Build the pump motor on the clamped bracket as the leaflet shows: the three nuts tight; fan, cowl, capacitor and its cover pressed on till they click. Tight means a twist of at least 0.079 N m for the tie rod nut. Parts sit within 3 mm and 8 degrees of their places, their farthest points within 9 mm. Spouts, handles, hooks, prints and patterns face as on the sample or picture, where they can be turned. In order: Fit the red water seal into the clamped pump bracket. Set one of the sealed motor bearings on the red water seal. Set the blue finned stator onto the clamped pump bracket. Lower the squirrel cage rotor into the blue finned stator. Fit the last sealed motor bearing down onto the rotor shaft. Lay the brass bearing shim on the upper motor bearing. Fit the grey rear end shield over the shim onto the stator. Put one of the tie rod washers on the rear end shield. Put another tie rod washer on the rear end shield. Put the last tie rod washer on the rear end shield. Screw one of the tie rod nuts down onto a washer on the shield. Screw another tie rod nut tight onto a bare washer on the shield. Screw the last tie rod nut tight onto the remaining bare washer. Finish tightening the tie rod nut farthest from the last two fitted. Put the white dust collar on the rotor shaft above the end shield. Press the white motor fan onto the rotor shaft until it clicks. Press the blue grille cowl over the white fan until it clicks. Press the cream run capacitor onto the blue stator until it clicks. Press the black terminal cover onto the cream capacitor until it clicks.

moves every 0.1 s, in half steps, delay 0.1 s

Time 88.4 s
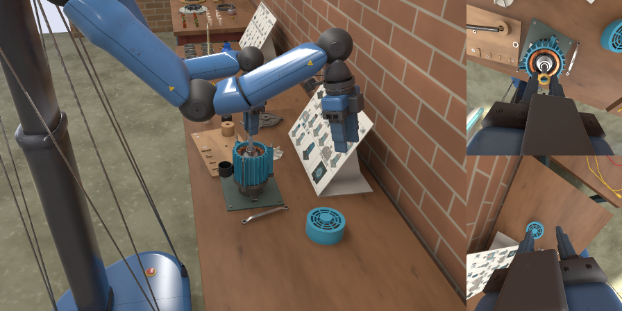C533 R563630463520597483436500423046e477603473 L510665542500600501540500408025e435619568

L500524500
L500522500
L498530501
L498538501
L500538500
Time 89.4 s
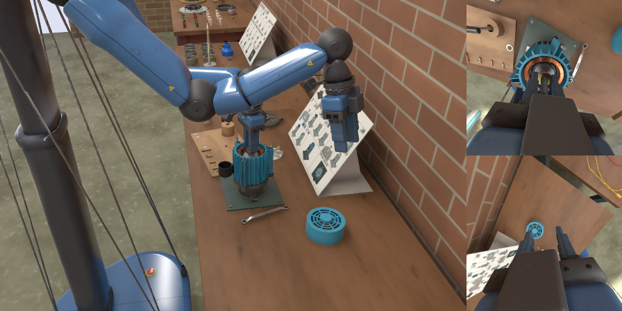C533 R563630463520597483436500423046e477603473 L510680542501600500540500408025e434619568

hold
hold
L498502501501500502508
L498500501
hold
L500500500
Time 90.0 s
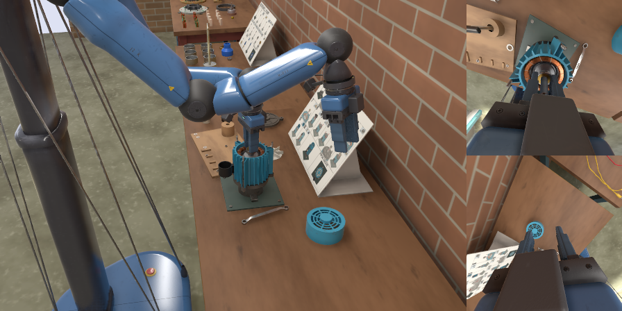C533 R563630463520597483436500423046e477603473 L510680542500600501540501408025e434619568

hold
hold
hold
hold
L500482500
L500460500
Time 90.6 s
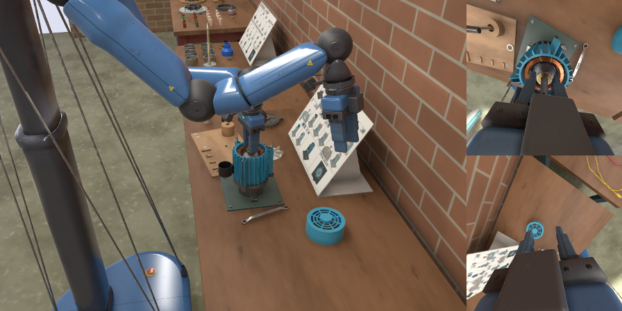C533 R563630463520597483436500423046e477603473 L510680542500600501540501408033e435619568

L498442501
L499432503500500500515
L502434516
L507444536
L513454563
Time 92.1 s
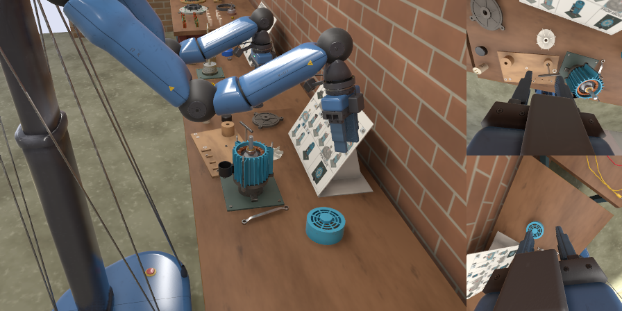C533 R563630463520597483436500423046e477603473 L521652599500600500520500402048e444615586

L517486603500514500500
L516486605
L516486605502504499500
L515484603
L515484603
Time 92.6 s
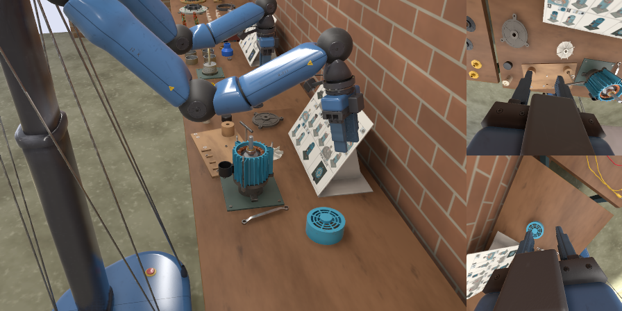C533 R563630463520597483436500423046e477603473 L526648628500600500511500401048e453608599

L515486603
L512488602
L512488594
L512490583
L508494561
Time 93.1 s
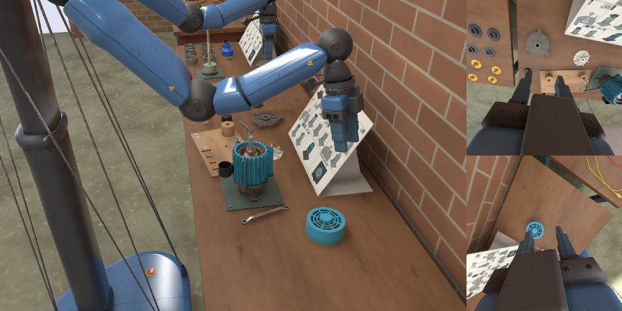C533 R563630464520597483436500423046e477603473 L530645656500600500511500401048e461596614

L504498539
L503498518
hold
hold
L499500498
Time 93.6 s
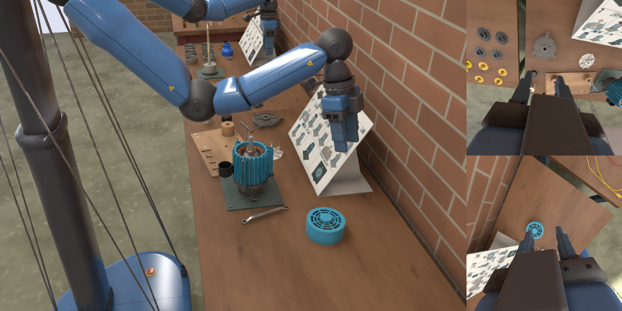C533 R563630464520597483436500423046e477603473 L531644664500600500511500401048e464589620

hold
R500504500 L500504500
R500512500e500514500 L500512500e500512500
R498520501e500524500 L500520500e500524500
R500528500e500532500 L500528500e500532500
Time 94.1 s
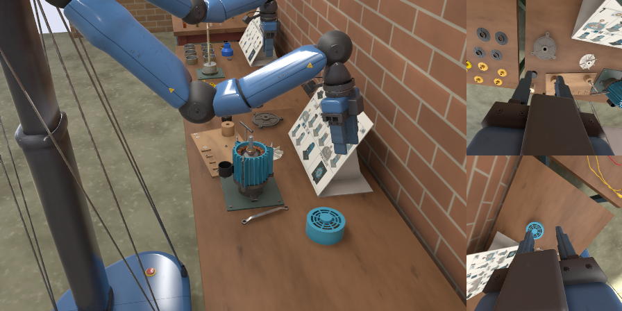C533 R563632464520597483436500423046e477604473 L531647663500600500511500401048e464590620

R500536500e500538500 L500536500e500538500
R500544500e497542499 L500544500e500542500
R500550500e496544500 L500550500e500542500
R500550500e496544500 L498550501e500542500
R499544498e497542499 L497542499e500542500
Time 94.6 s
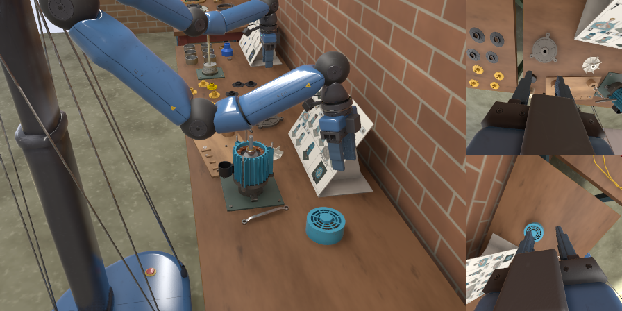C533 R563642464520597483436500423046e477615473 L531657663500600500511500401048e464600620

R499538498e500540500 L499538498e500540500
R498538501e500540500 L500538500e500538500
R498536501e500540500 L500538500e500540500
R500538500e500540500 L500538500e500540500
R500538500e500540500 L500538500e500540500
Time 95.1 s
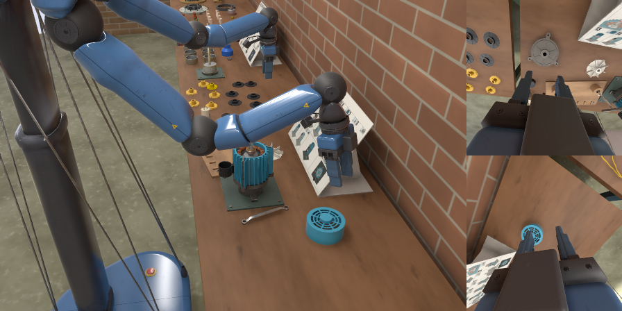C533 R563655464520597483436500423046e477626473 L531670663500600500511500401048e463612620

R500540500e500540500 L498540501e500540500
R500538500e500540500 L498538501e500540500
R500538500e500540500 L500540500e500540500
R500538500e500540500 L500538500e500540500
R500540500e500540500 L499538498e500540500
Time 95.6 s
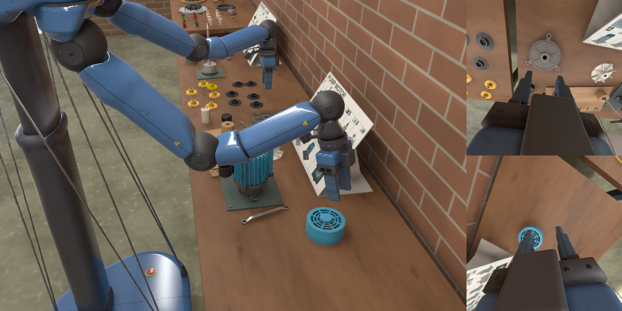C533 R563667464520597483436500423046e477638473 L531682663500600500511500401048e463623620

R500538500e500540500 L499538498e500540500
R497538499e500542500 L500540500e500540500
R497540499e500542500 L500540500e500540500
R500540500e500540500 L498538501e500540500
R500538500e500540500 L498538501e500540500
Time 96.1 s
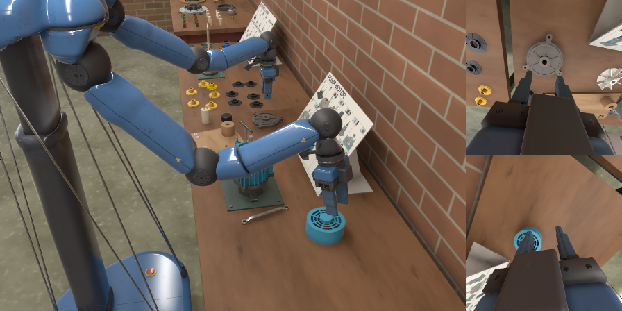C533 R563678463520597483436500423046e477649473 L531693663500600500511500401048e463634620

R500538500e500540500 L500540500e500540500
R500540500e500540500 L500540500e500540500
R500538500e500540500 L500536500e500540500
R500538500e500542500 L500538500e500540500
R500540500e500542500 L500540500e500540500
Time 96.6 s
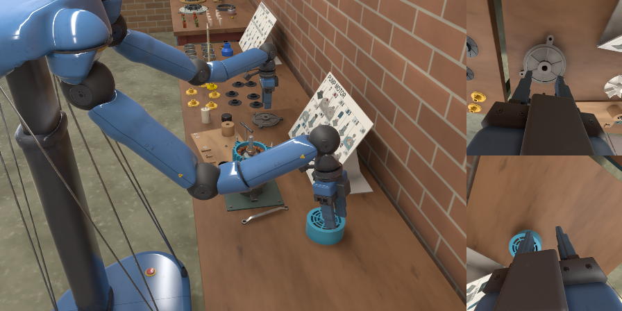C533 R563689464520597483436500423046e477660473 L531704663500600500511500401048e463646620

R498536501e500540500 L499536498e500540500
R498528501e502538499 L500528500e500538500
R500520500e502528499 L498520501e500530500
R499510498e502514499 L498510501e500516500
hold
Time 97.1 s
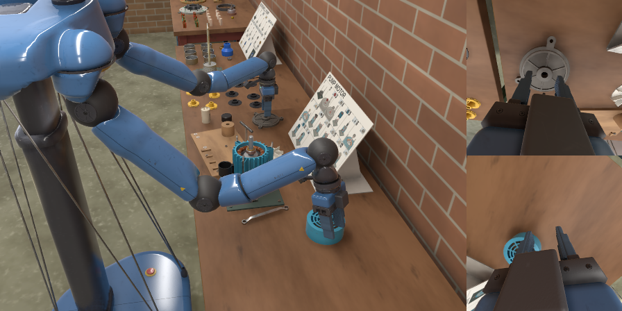C533 R563697464520597483436500423046e477670473 L531712663500600500511500401048e463656620

hold
hold
R500502500
hold
L499506498
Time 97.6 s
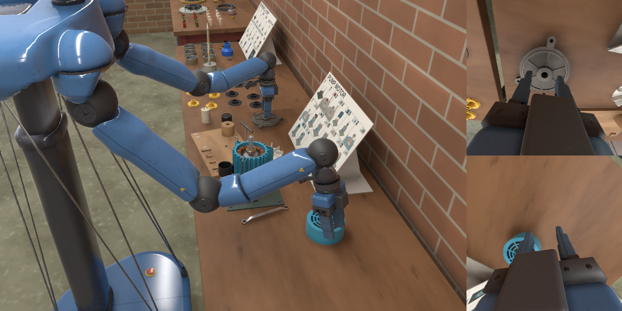C533 R563697463520597483436500423046e477671473 L531712663500600500511500401048e463657620

L499518498
L497526497
L497524499
L500518500
L500508500
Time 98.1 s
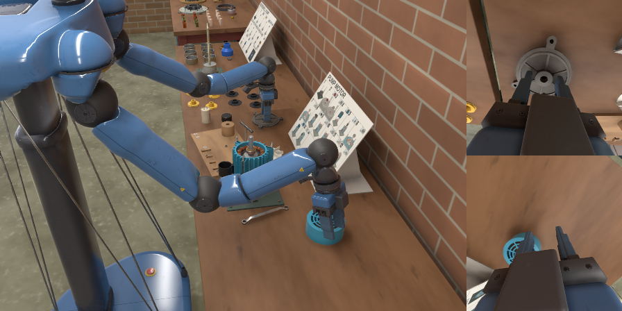C533 R563697463520597483436500423046e477671473 L530717663500600500511500401048e463657620

hold
L500500500500500500477
hold
hold
hold
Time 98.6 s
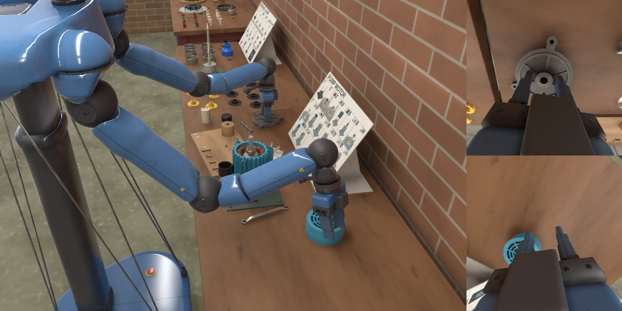C533 R563697463520597483436500423046e477671473 L530718663500600500511500401048e463657620

hold
hold
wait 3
R500494500e500494500 L499494498e500494500
R500484500e500484500 L499484498e500486500
R498474501e498474501 L500470500e500474500
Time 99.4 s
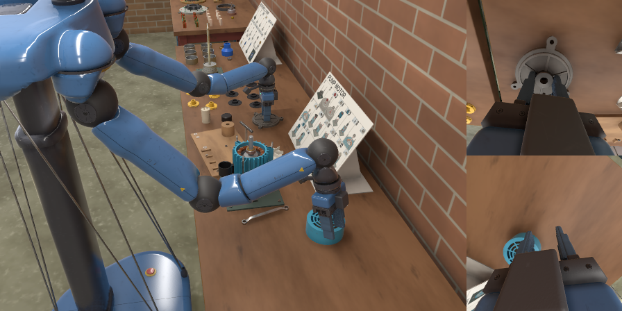C533 R563697463520597483436499423046e477670473 L530718663500600500511500401037e463657620

R497464499e498466501 L498458501e501464502
R497458499e500460500 L498448501e500458500
R497452499e502458499 L500444500e500458500
R499450498e502458499 L500446500e500460500
R499452498e502460499 L499450498e500460500
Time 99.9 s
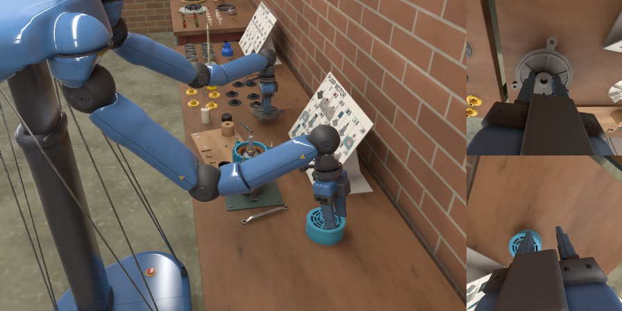C533 R563687464520597483436500423046e478661473 L530707663500600500511500401037e463647620

R500458500e500460500 L499454498e500460500
R500460500e500460500 L497454499e500460500
R497458499e500460500 L498454501e500460500
R497460499e498462501 L498458501e500460500
R499464498e497462499 L499460498e500460500
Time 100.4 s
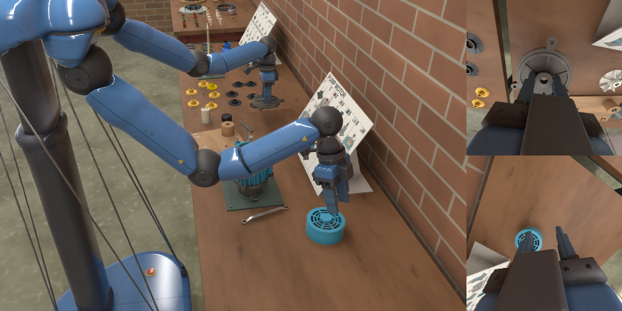C533 R563674464520597483436499423046e478649473 L530695663500600500511500401037e463636620

R499462498e500460500 L499456498e500458500
R497456499e500460500 L499452498e500458500
R497458499e500460500 L500454500e500458500
R499458498e500460500 L498454501e500458500
R499460498e500460500 L497456499e500460500
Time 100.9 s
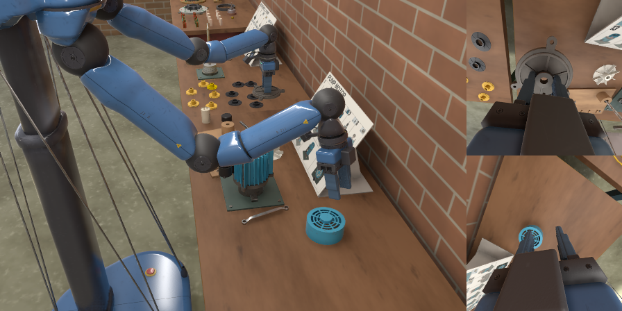C533 R563663464520597483436499423046e478638473 L530684663500600500511500401037e463625620

R498460501e500460500 L499456498e500460500
R498460501e500460500 L499456498e500460500
R499458498e500460500 L500454500e500458500
R499458498e500460500 L498454501e500460500
R497460499e498462501 L497456499e500460500
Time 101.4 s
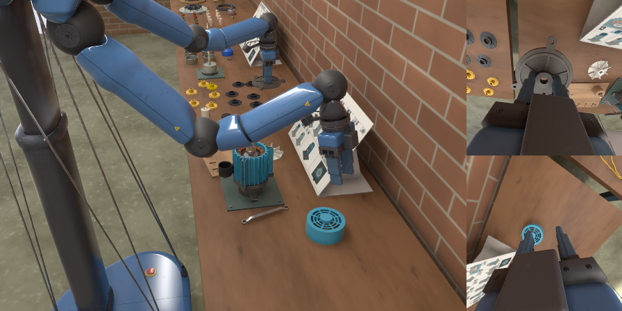C533 R563653464520597483436499423046e478626473 L530674663500600500511500401037e463613620

R497460499e498462501 L497458499e500460500
R497460499e500460500 L499456498e500460500
R499460498e500460500 L499454498e500458500
R499460498e500460500 L499454498e500458500
R497462499e498462501 L498460501e500458500
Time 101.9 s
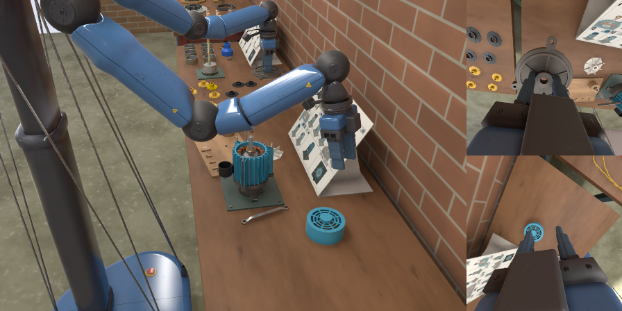C533 R563641464520597483436499423046e478615473 L530661663500600500511500401037e463602620

R497470499e496464500 L498466501e500458500
R497480499e496474500 L499474498e500470500
R497490499 L499484498e500486500
hold
hold
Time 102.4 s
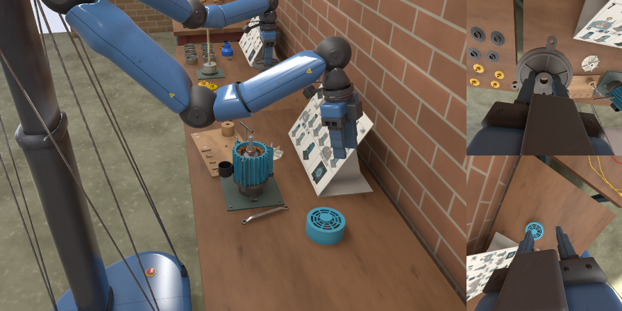C533 R563634464520597483436500423046e477607473 L530655663500600500511500401037e463593620

hold
hold
hold
L497486493
L495480481
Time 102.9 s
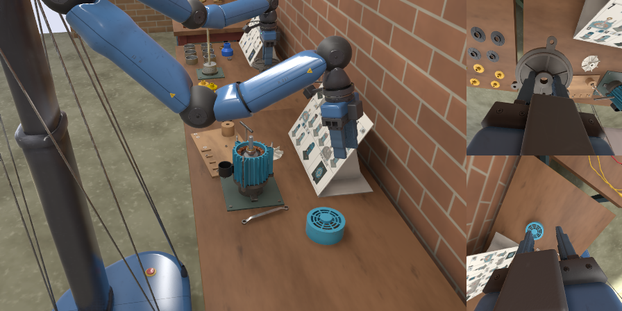C533 R563634464520597483436499423046e477607473 L530654663500600500511500401037e463594620

L490482457
R499498498 L488488434
L487494413
L485496401
L482500396500498500500
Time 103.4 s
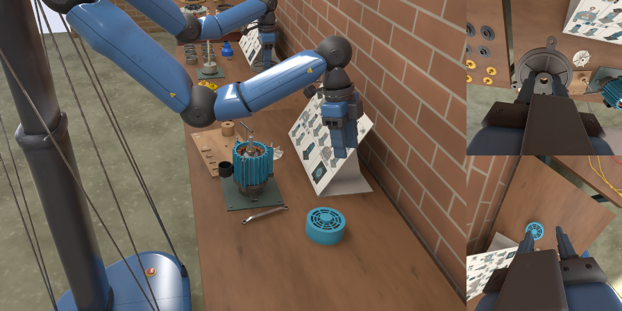C533 R563634464520597483436499423046e477607473 L528652646500600500511500401037e458603611

L482502396
L483504397
L485506397
L485506397498498501500
L485506397
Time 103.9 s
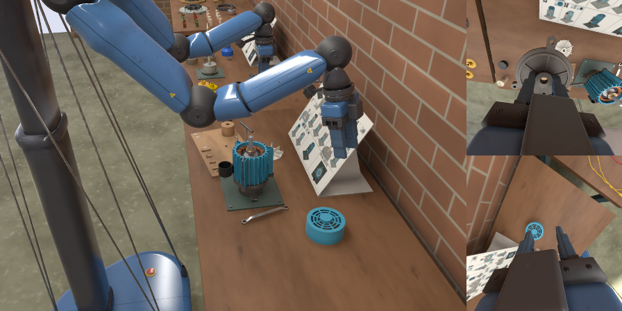C533 R563634464520597483436499423046e477607473 L524654617500600500513500401037e450615596

L485506397
L483504397
L482502396500498500500
L481502396
L481502398
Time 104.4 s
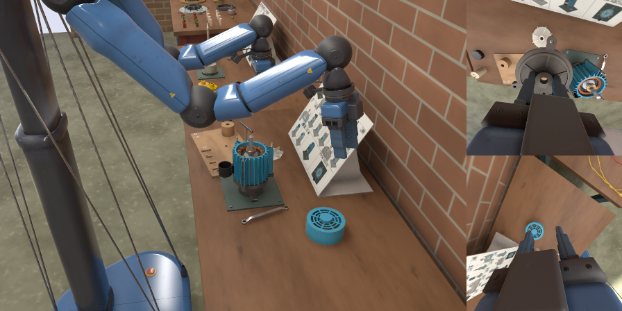C533 R563634463520597483436499423046e477607473 L519656588500600500514500401037e443620584

L481498398
L479498397
L479498399
L478498401498498501500
L479498403
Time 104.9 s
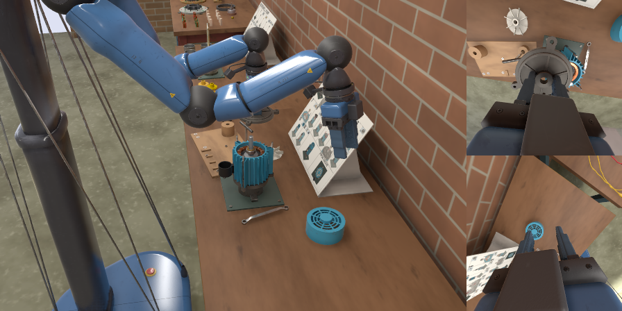C533 R563634463520597483436499423046e477607473 L514657560500600500515500401037e439622574

L479502416
L484504435
L490510461
L495514481
L498510494
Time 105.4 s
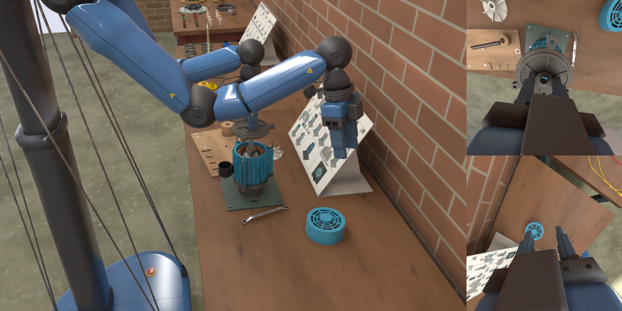C533 R563634463520597483436500423046e477607473 L510660542500600500515500401037e437622568

hold
hold
hold
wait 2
L500504500502500499500
L500514500
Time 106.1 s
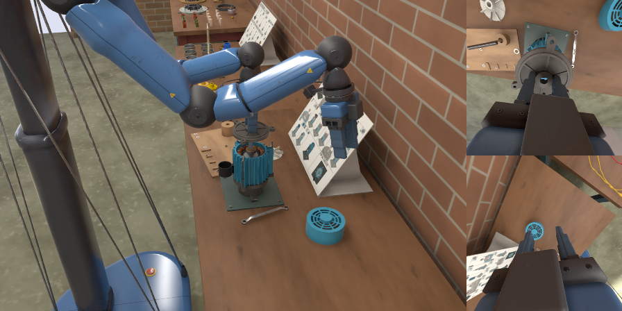C533 R563634463520597483436500423046e477607473 L510661542500600500515500401037e437622568

L497518499
L497518499
L498520501
L500522500
L498520501
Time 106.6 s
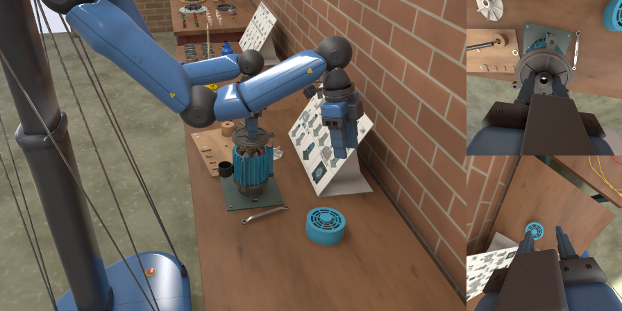C533 R563634463520597483436500423046e477607473 L510667542500600501515501401037e436623568

L498516501
L498514501
L500512500
L500504500
hold
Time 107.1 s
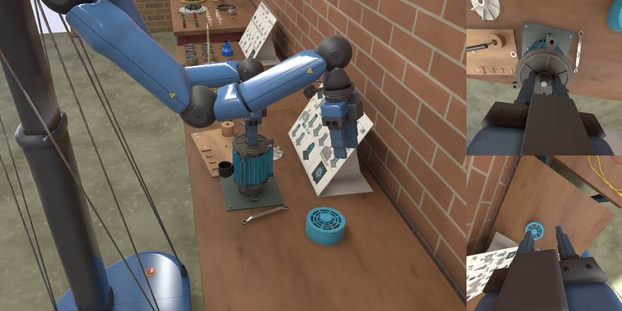C533 R563634463520597483436500423046e477607473 L510673542500600501515501401037e435623568

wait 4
L498494501
hold
hold
hold
L497506499
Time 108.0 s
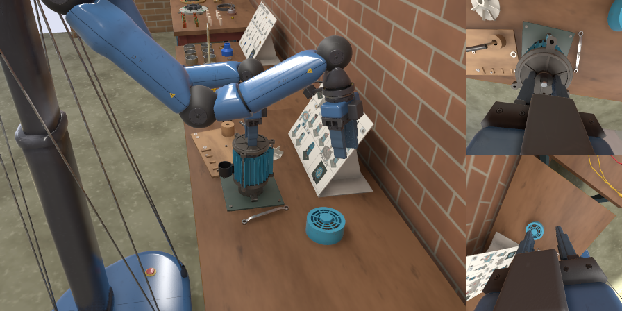C533 R563634463520597483436500423046e477607473 L510673542500600501515501401037e435623568

L497514499
L498516501
L498514501
L496514501
L494518502500500500500
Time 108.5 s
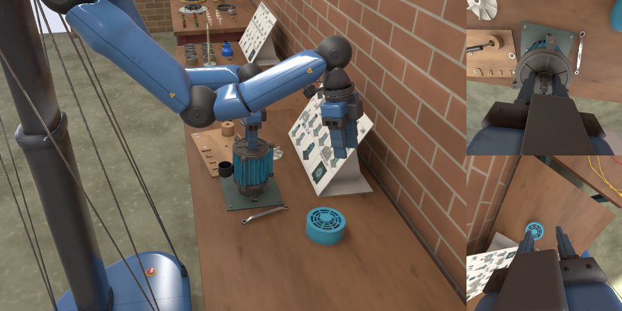C533 R563634463520597483436500423046e477607473 L510677542500600500515500401037e434623568

L494520502
L494526502
L494528502
hold
hold
L494520502
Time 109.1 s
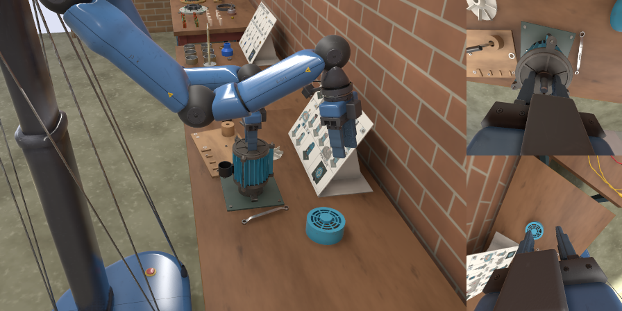C533 R562634463520597483436500423046e477607473 L510677542501600500515500401037e435623568

L496512500
L496504500
L497500499500500500510
L497498499500500500507
L497496499
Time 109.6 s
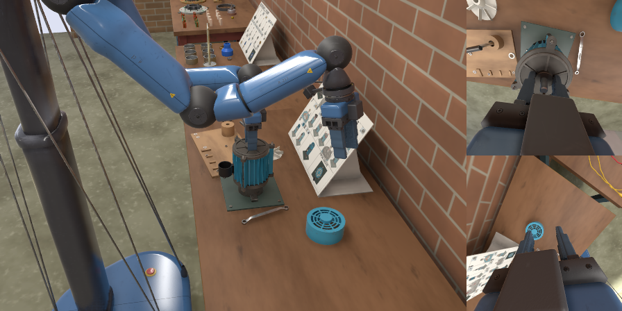C533 R563634464520597483436499423046e477607473 L510677542501600500515500401037e434624568

hold
hold
hold
hold
hold
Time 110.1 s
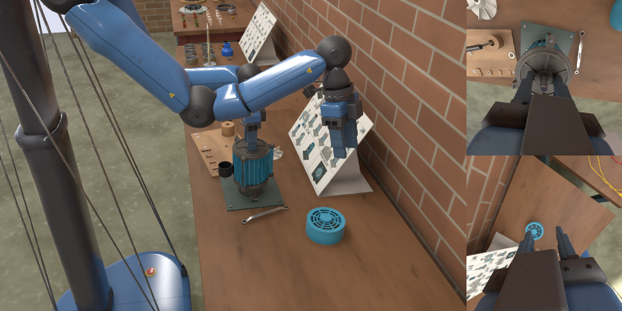C533 R563634463520597483436500423046e477607473 L509677542501600500515500401044e434624568

hold
hold
L498482501
L498464501
L498456501
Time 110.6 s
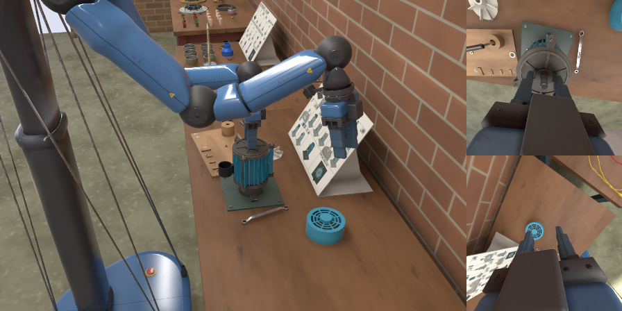C533 R563634463520597483436500423046e477607473 L509674542501600500515500401044e434624568

L498458505500496500478
L486468520500486500500
L472478538501472502500
L458494558501458502500
L449508575500450500500
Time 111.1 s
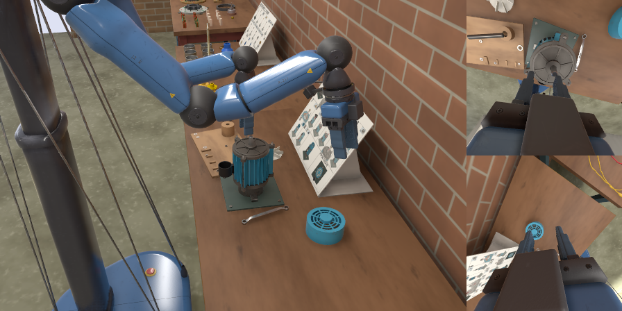C533 R563634463520597483436500423046e477607473 L505665548500600500530500405034e432625570

L446522580500446500500
L448532579500444500500
L452542578500442500500
L455550574501444502500
L456554572501444502500
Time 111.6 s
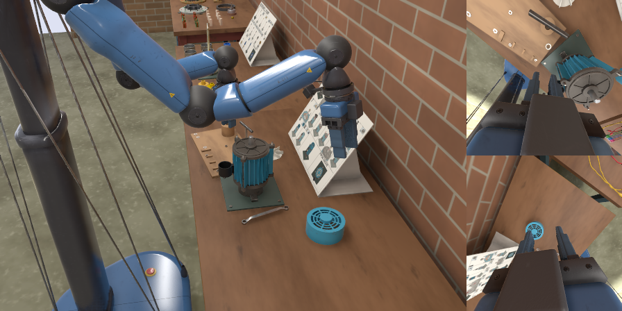C533 R563634464520597483436500423046e477607473 L491674570500600500575500434022e414629578

L456558572502444499500
L458560569502444499500
L458560569500444500500
L458560569500444500500
L457560567500444500500
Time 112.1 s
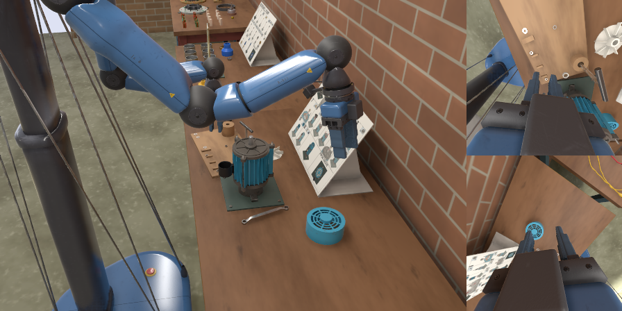C533 R563634463520597483436500423046e477607473 L479690590500600500599500483022e401630580

L459562567502450499500
L460562564502460499500
L465560554502478499500
L474554544
L484544527
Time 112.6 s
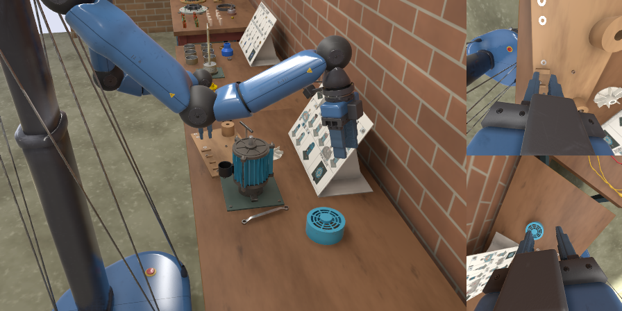C533 R563634463520597483436500423046e477607473 L468708606500600500598500519022e396630578

L494532513500500500500
L500516504
L500504500
hold
hold
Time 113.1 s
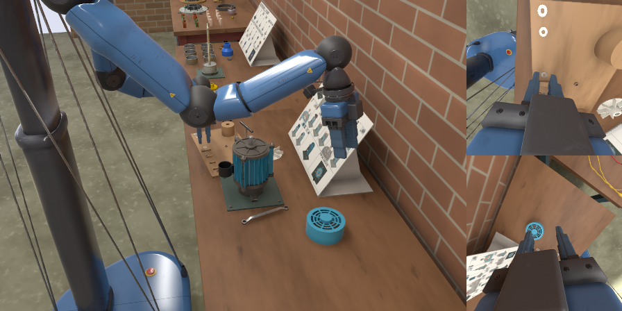C533 R563634463520597483436500423046e477607473 L466714609500600499598500519022e397630578

L500514500
L499528503503500501500
L501528502
L501520502
L501510502
